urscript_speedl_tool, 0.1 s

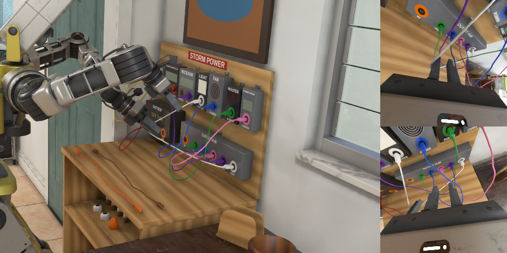R -18 384 1619, 60 75 27, 40 1 -92, 25. L -83 507 1738, 80 61 1, 39 -51 -77, 17. Base. Camera 665, 2 27 96, 100 -7 0

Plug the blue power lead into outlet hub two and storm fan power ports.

speedl(in_tool([-0.055, 0.110, -0.027, 0.00, 0.00, 0.00]), a=5) # right
rq_move(197) # right
speedl(in_tool([0.039, 0.043, 0.063, 0.00, 0.00, 0.00]), a=5) # left
rq_move(213) # left
set_base([0.000, 0.000, 0.00])
